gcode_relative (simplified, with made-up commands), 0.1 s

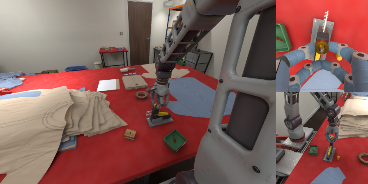R 704 -76 148, 0 0 -100, 98 21 0, 18, tips 18 -17 146, 18 17 146, -18 4 142, -18 -6 142. Base. Camera 321 165 527, 80 -23 -55, -28 -96 0

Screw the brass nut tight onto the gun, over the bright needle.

G91 G1 X-3.2 Y0.5 Z-0.2 A-0.1 B-0.2 C-12.5 S3.3
